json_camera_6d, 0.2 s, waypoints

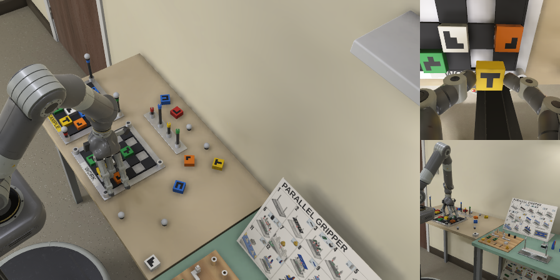R -373 97 1663, -13 70 70, 58 63 -52, 35, tips 0 -31 176, 30 114 166, 0 28 178, -30 114 166. Base. Camera 1476, 5 -61 -79
{"arm": {"position": [-0.373, 0.097, 1.663], "rotation": [0.804, -0.341, 0.488, 0.581, 0.630, -0.516], "gripper": 0.035, "thumb": [0.000, -0.031, 0.176], "index": [0.030, 0.114, 0.166], "middle": [0.000, 0.028, 0.178], "ring": [-0.030, 0.114, 0.166]}, "base": [0.000, 0.000, 0.000]}

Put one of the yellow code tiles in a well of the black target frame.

{"arm": {"position": [-0.379, 0.096, 1.675], "rotation": [0.791, -0.356, 0.497, 0.597, 0.626, -0.501], "gripper": 0.021, "thumb": [0.000, -0.028, 0.175], "index": [0.030, 0.120, 0.160], "middle": [0.000, 0.024, 0.177], "ring": [-0.030, 0.119, 0.161]}, "base": [0.000, 0.000, 0.000]}
